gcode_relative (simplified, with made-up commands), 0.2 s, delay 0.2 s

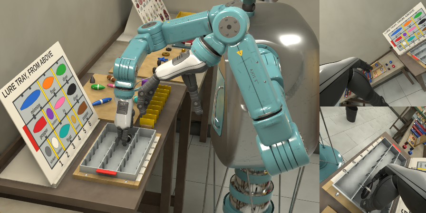R 423 -22 35, -8 -42 -90, 19 88 -43, 39, tips 16 9 124, 15 83 125, 6 43 74. L 309 475 389, 0 0 -100, -100 0 0, 96, tips 15 12 123, 21 -106 124, 4 -106 125. Base. Camera 352 1483 900, -2 -89 -45, -100 -1 5

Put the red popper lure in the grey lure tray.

T1 G91 G1 X-0.2 Y-0.4 Z0.1
